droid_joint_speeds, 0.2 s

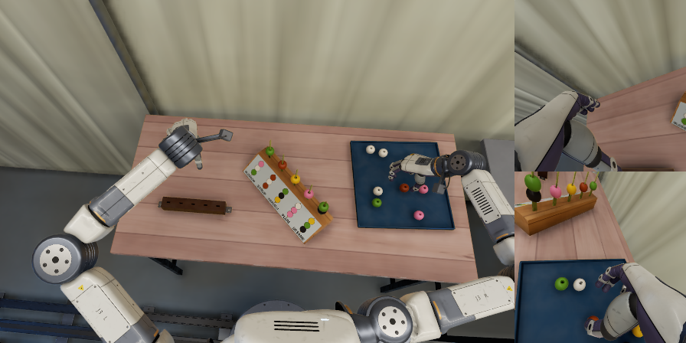R joints 90 95 -97 91 117 -63 -44, 425 -527 100, -14 5 -99, 82 56 -9, 54, tips 15 12 125, 24 82 126, 6 82 125, -10 40 66, -22 39 59. L joints 109 31 -90 93 -106 82 -116, 616 91 306, 0 0 -100, -100 0 0, 96, tips 15 12 123, 21 -106 124, 4 -106 125, -13 -107 122, -28 -104 102. Torso joints 643. Base. Camera 128 25 1151, 40 -9 -91, -25 -97 -2

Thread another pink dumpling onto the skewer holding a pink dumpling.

[-0.17, -0.06, -0.11, -0.71, 0.40, -0.03, -0.70, 0.43, 0.000, 0.000, 0.000, 0.000, 0.000, 0.000, 0.000, 0.000, 0.000, 0.000, 0.000, 0.000, 0.000, 0.000, 0.000, 0.00, 0.00, 0.00, 0.00, 0.00, 0.00, 0.00, 0.00, 0.000, 0.000, 0.000, 0.000, 0.000, 0.000, 0.000, 0.000, 0.000, 0.000, 0.000, 0.000, 0.000, 0.000, 0.000, 0.000, 0.000, 0.000, 0.00]
